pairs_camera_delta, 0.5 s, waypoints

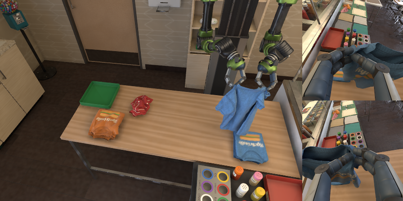R 436 -81 1057, -15 97 -18, -96 -10 27, 0, tips 0 -7 141, 12 8 144, -12 9 144. L 582 -61 1030, -17 97 -17, -98 -16 10, 0, tips 0 5 141, 12 -6 144, -12 -6 144. Base. Camera 1190, -6 -68 -73

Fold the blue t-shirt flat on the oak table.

R: position x=-10 y=+3 z=+1 rotation rx=+0.1 ry=+0.2 rz=-0.3 thumb thumb_x=+0 thumb_y=+22 thumb_z=-13 index index_x=+0 index_y=-18 index_z=-10 middle middle_x=+0 middle_y=-18 middle_z=-8 | L: position x=-9 y=+2 z=+0 rotation rx=+0.0 ry=+0.3 rz=-0.3 thumb thumb_x=+0 thumb_y=-20 thumb_z=-12 index index_x=+0 index_y=+17 index_z=-9 middle middle_x=+0 middle_y=+17 middle_z=-10 | base forward=+36 left=-118 turn_left=-0.4
